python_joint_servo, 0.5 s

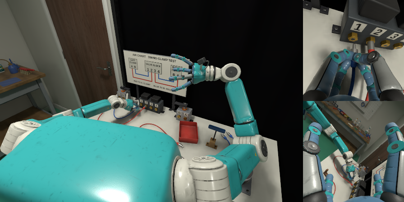R joints 52 43 -3 104 123 -71 68, 426 -139 449, -5 100 -7, 99 4 -14, 126, tips 0 -73 123, 72 0 123, 0 72 123, -72 0 123. L joints 51 34 -49 72 -133 35 -5, 680 158 54, 71 -40 -58, 31 -57 76, 4, tips 0 3 119, 5 0 121, 0 -14 121, -15 0 121. Torso joints 489. Base. Camera -183 -222 719, 80 24 -55, 27 -96 -4
right.servo_j([0.901, 0.744, -0.053, 1.808, 2.147, -1.242, 1.180])
right.gripper.move(0.126)
right.move_thumb(0.000, -0.073, 0.123)
right.move_index(0.072, 0.000, 0.123)
right.move_middle(0.000, 0.072, 0.123)
right.move_ring(-0.072, 0.000, 0.123)
left.servo_j([0.894, 0.600, -0.860, 1.252, -2.330, 0.608, -0.081])
left.gripper.move(0.004)
left.move_thumb(0.000, 0.003, 0.119)
left.move_index(0.005, 0.000, 0.121)
left.move_middle(0.000, -0.014, 0.121)
left.move_ring(-0.015, 0.000, 0.121)
torso.move(0.489)
base.move(0.000, 0.000, 0.000)

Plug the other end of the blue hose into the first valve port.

left.servo_j([0.932, 0.587, -0.878, 1.188, -2.253, 0.617, -0.138])
left.gripper.move(0.000)
left.move_thumb(0.000, -0.018, 0.102)
left.move_index(-0.029, 0.000, 0.087)
left.move_middle(0.000, 0.019, 0.093)
left.move_ring(0.018, 0.000, 0.094)
